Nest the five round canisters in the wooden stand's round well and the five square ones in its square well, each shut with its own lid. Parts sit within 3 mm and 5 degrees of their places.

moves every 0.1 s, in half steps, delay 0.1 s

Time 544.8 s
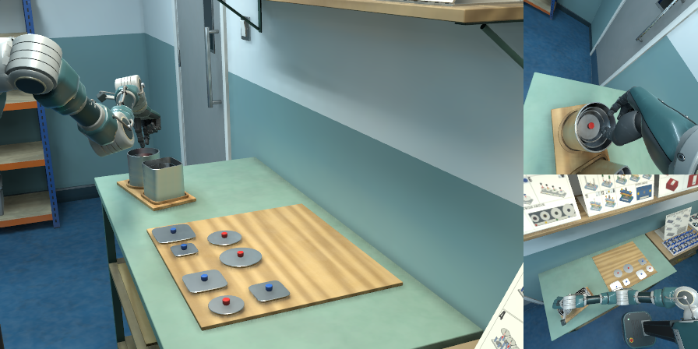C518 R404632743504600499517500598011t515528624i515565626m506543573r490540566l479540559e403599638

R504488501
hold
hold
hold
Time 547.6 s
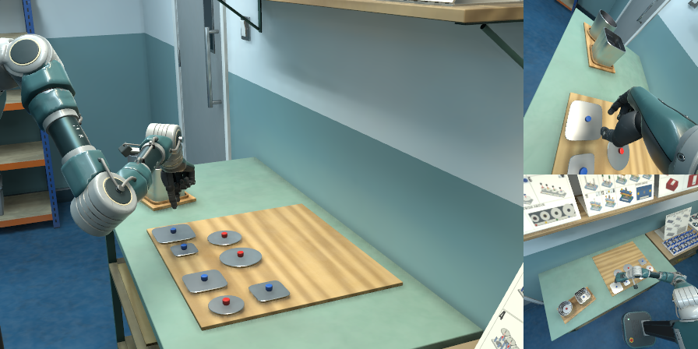C518 R443643630506600501504499600015t515525624i515569626m506543574r490540566l478539559e423605529

R528536408499496498500
R523546422e455478452
R516546448e452508483
R506540476e469516500
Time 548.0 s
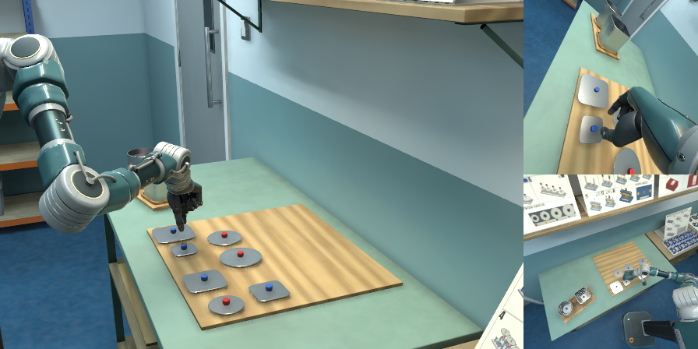C518 R449651612507600501502499600015t515525624i515569626m506543574r490540566l478539559e415597514

R498524494e491508504
R498510501e501504504
Re503502503
hold
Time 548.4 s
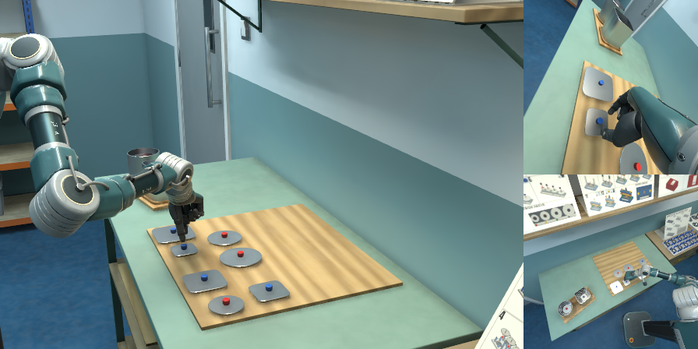C518 R449656610507600501502499600015t515525624i515569626m506543574r490540566l478539559e410599514

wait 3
R497500505
R498500507
hold
hold
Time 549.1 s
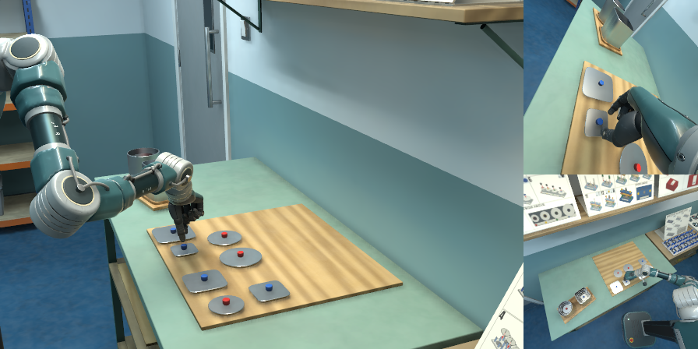C518 R449656611507600501502499600015t515525624i515569626m506543574r490540566l478539559e410599514

R498500501
R498502501
R496514501499498502500
R497526503
R497532503
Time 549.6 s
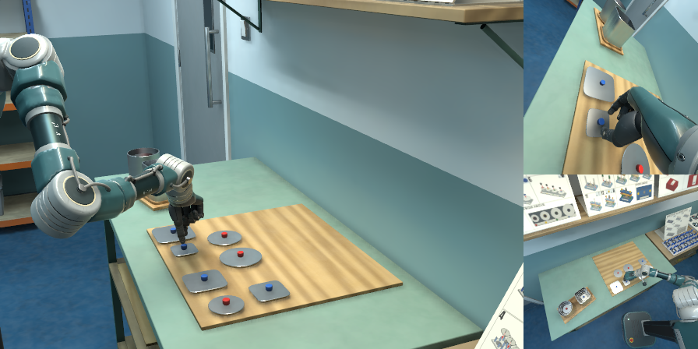C518 R449658611506600500501500600015t515525624i515569626m506543574r490540566l478539559e411600515

R497532503
R497520503
R498508501
hold
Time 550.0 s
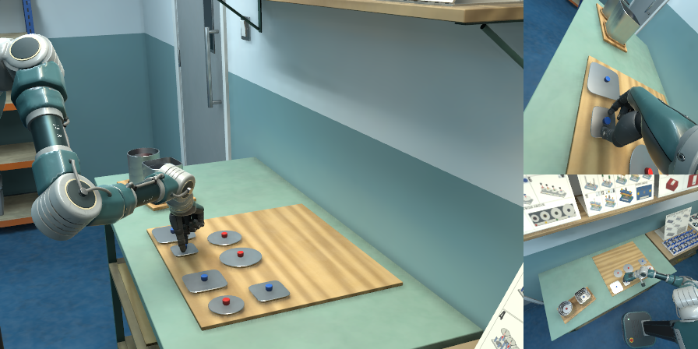C518 R449663611506600500501500600015t515525624i515569626m506543574r490540566l478539559e410601516

R498500501
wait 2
Rt500505500i500494500
hold
Rt500505500i501494500
Rt500504500i501493500
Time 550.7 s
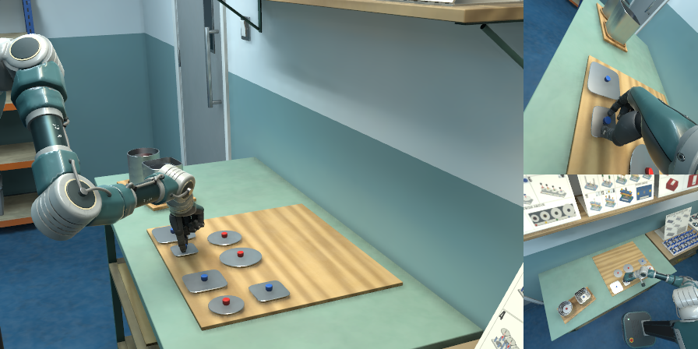C518 R449663611506600500501500600010t515529624i515565626m506543574r490540566l478539559e410601516

Rt500504500i501494500
Ri500493500
Rt500501500i500496499
Rt500506498i501492497m500500499r500500499l501500499
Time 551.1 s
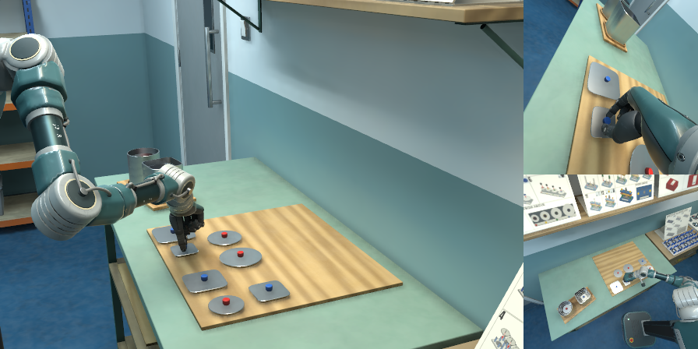C518 R449663611506600500501500600004t515532625i516560627m506543574r490540566l478539559e410601516

Rt501511496i502488495m500500497r500500497l501500497
Rt501514495i502487495
Rm500500497r500500497
Rm500500497r500500497l501501497
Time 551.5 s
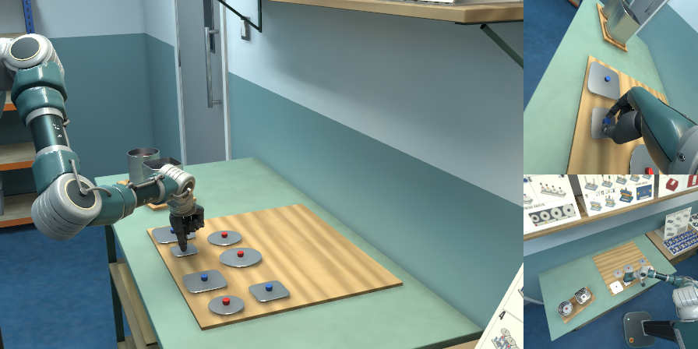C518 R449663611506600500501500600003t515532624i516558625m506543572r490540564l479539557e410601516

Rm500500497
Rt501513497m500500497r500500497
Rm500500497r500500497l500500498
R498492501500498500500
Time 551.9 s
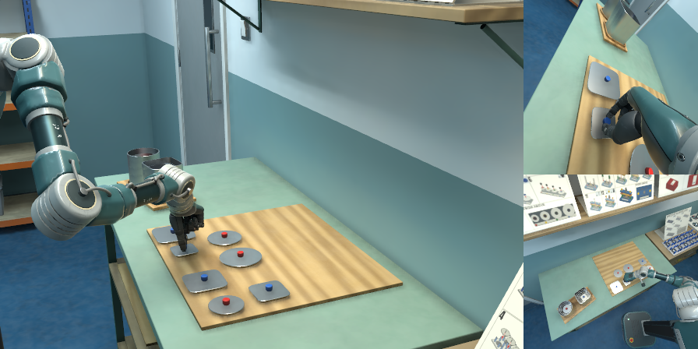C518 R449663611506600500501500600003t515532624i516558625m507544568r490540561l479540554e410601516

R499478502m500500497r500501497l500501498
R496458507
R494436516t502513496m500500497l500501499e515492500
R490422534500498500500e528496511
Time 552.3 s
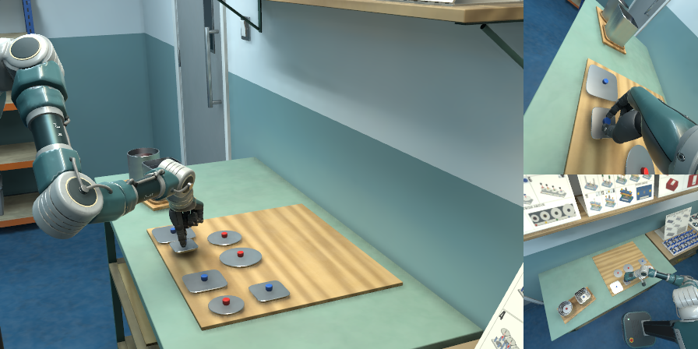C518 R449659611505600500500500600003t515532624i516558625m507544565r490541557l479541552e411600515

R483422556500496500500m500501498r499501499l500501499e543506530
R478434576
R476452591500496500500
R470468601r500502499
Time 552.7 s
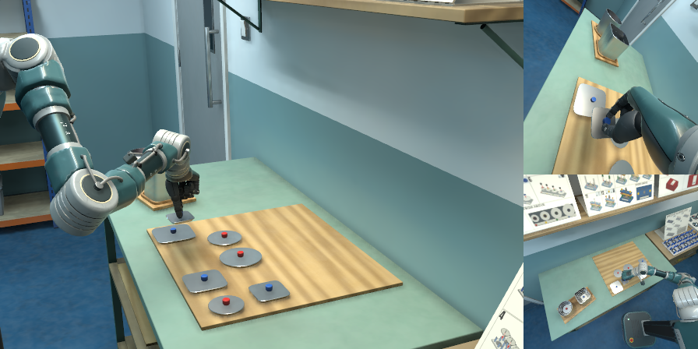C518 R446643622506600501499499600004t515532624i516558625m507545563r490542556l478542551e419601521

R469478603500496500500
R469484603500496500500
R469486603500496500500
R468484601500496500500
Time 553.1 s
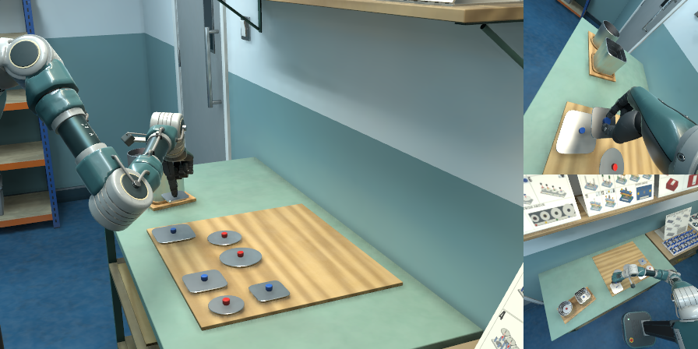C518 R440638643505600500495500600004t515532624i516558625m507545563r490543556l478542551e431607540

R468484601500494500500e526514607
R468484601502494499500
R468484601502496499500
R468482601502496499500
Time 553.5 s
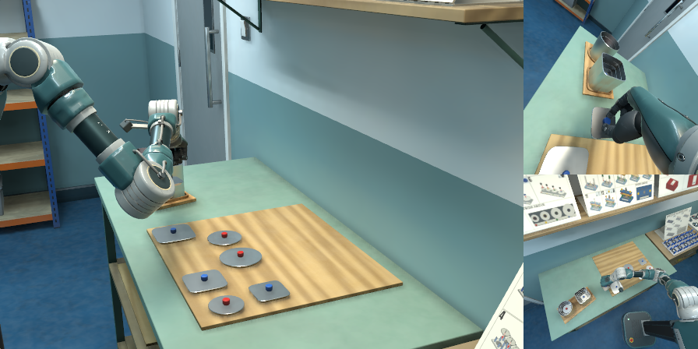C518 R434635666505600500492500600004t515532624i516558625m507545563r490543556l478542551e437610563

R468482601502496501500
R468484599502496501500
R467486597500496500500
R467486595502496499500
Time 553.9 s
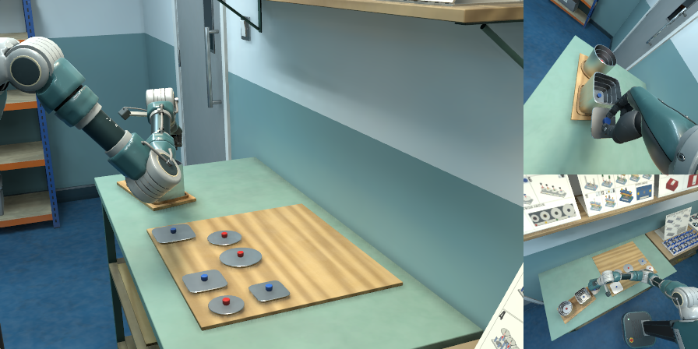C518 R428632688505600500489500599004t515532624i516558625m507545563r490543556l478542551e437610587

R469490589
R475500571502498499500
R483508548
R490510525502498501500
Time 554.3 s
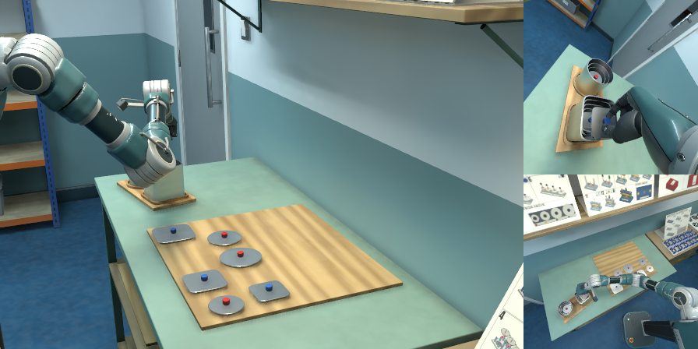C518 R422631707505600500487501599004t515532624i516558625m507545563r490543556l478542551e431608606

R494506508
hold
R498500499
hold
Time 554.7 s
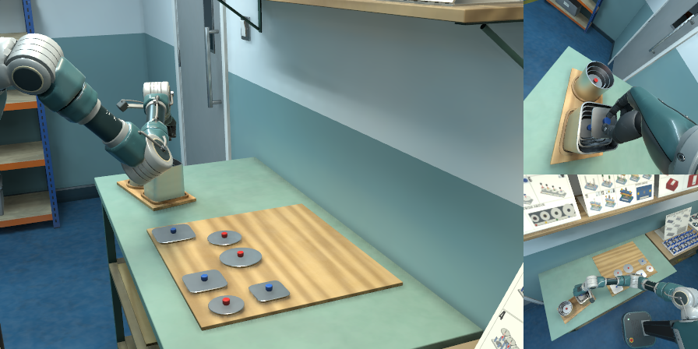C518 R421633711504600501486500599004t515532624i516558625m507545563r490543556l478542551e430608608

hold
hold
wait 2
R498496494
Rt502514495i502488496
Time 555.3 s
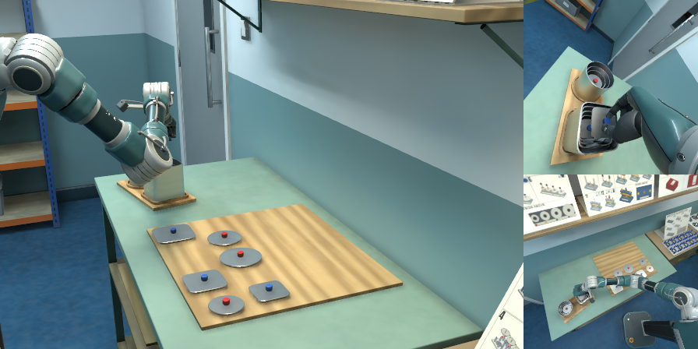C518 R421633711504600501486500599004t515532624i516558625m507545563r490543556l478542551e429608608

hold
hold
R501508496
R503520495498502501500
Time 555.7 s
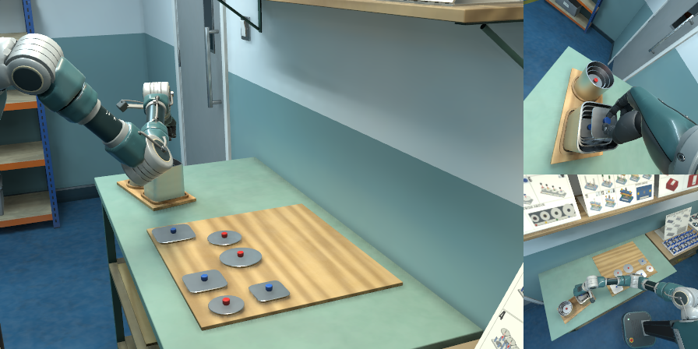C518 R421633710504600501486500599003t515533624i516558626m507545563r490543556l478542551e430608608

R503532495
R499540498
R498544499
R498542499
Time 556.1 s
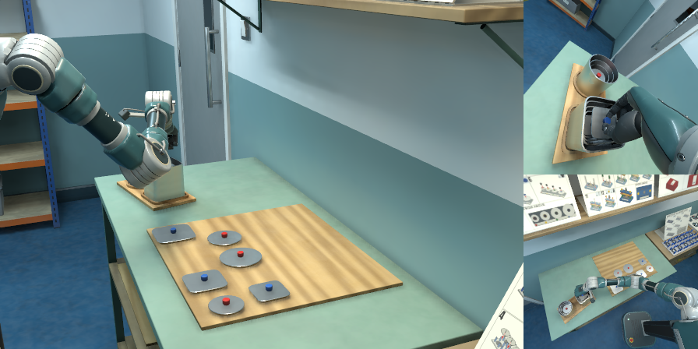C518 R422640710504600500487501599003t515533624i516558626m507545563r490543556l478542551e429609607

R497534497
R498524499
R498512499
hold
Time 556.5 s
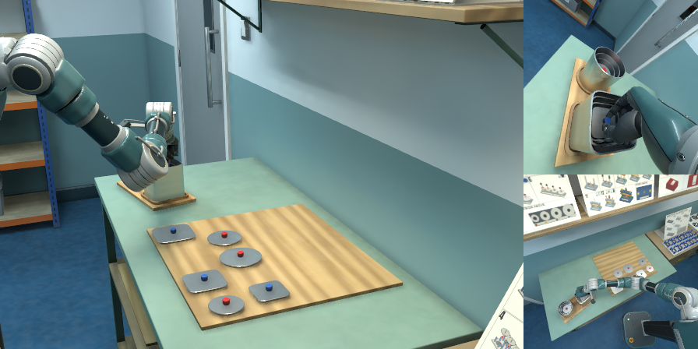C518 R422647710504600500487501599003t515533624i516558626m507545563r490543556l478542551e427611605

hold
hold
R498500499500498500500
R498504499501498502500
R498506499
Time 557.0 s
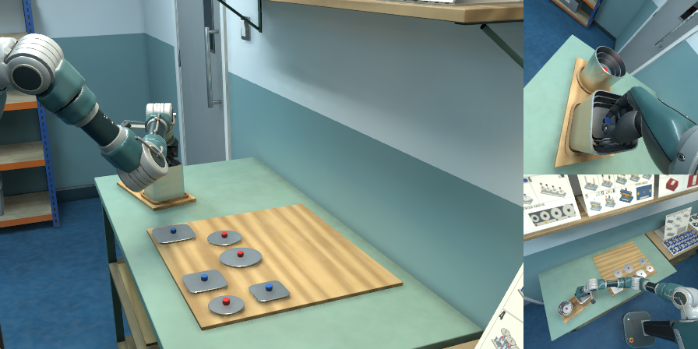C518 R422648710504600500486501599003t515533624i516558626m507545563r490543556l478542551e427611605

R498506499
R498506499
R498506499
R498504499
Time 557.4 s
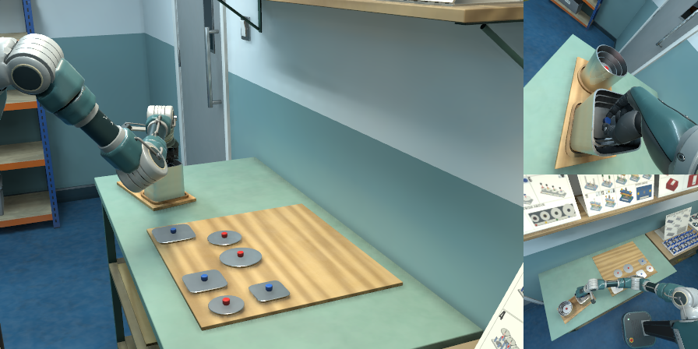C518 R422650710503600500486500599003t515533624i516558626m507545563r490543556l478542551e427611605

R498504499
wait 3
R498500499
R498498501
R499498502
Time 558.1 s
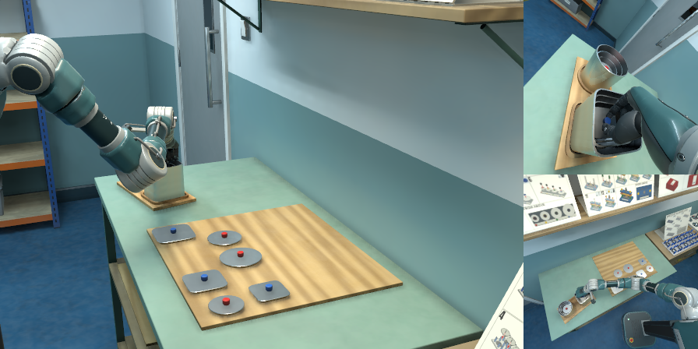C518 R422650710503600501486500599003t515533624i516558626m507545563r490543556l478542551e427611605

hold
hold
hold
Rt501507498i501494498
Rt500499500i500499500
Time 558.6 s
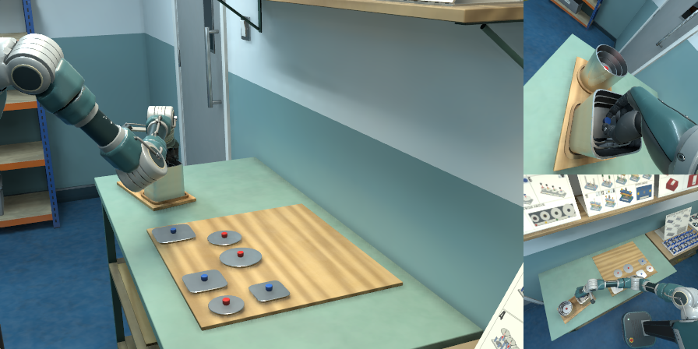C518 R422650711503600500486500599003t515533624i516558626m507545563r490543556l478542551e427611606

Ri500501500
Rt500499500i500502500
Rt500499500i500502500
Rt500498500i499503500
Rt500496500i499504500
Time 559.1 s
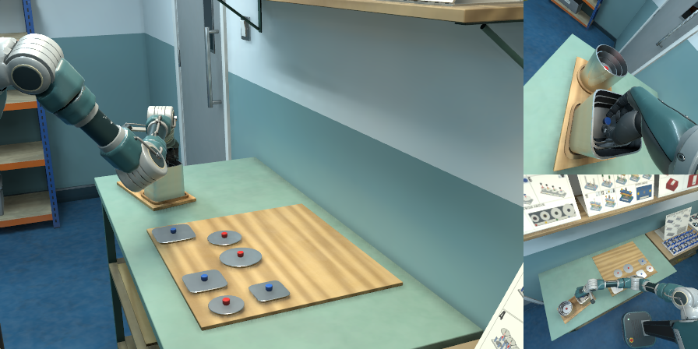C518 R422650711503600500486500599007t515530624i516560626m507545563r490543556l478542551e427611606

Rt500497500i499505500
Rt501500500
hold
Rt500502500
hold
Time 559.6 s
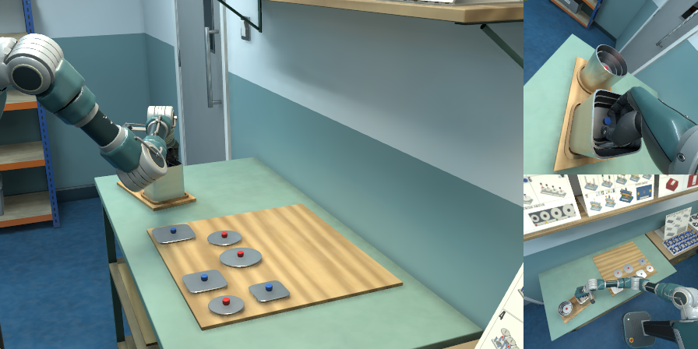C518 R422650711503600500486500599011t515529624i515565626m507545563r490543556l478542551e427611606

R499490498
R499478498
R498460499m500500502r500499502l500499501e502496508
R498442499t500499500m500499507r500498506l500498505
R500432500m500500506r500498504l500498504
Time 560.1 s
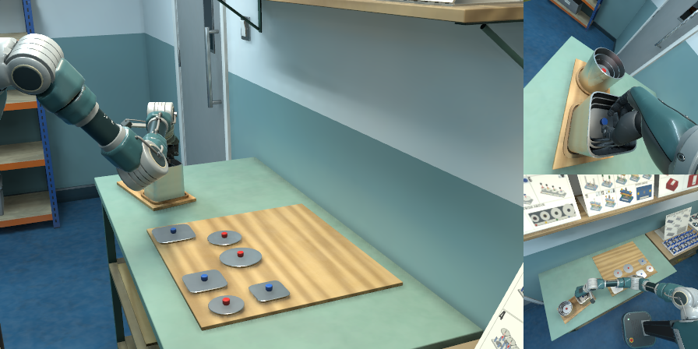C518 R422646711503600500486500599011t515529624i515565626m507545563r490543556l478542551e427611606

R505432503m500500503r500497504l501499506
R506444509m500498504r500498504
R506460509m500498504l501499504
R504476507l500500502
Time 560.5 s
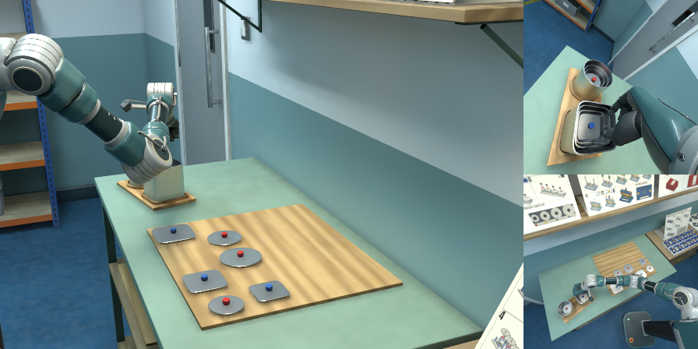C518 R423632712503600500486500599011t515529624i515566626m507544569r490540562l479540557e429607610

R503488503m499500502r500500502
R500494500m499501502l500500501
Rr500501501
Rr500501501
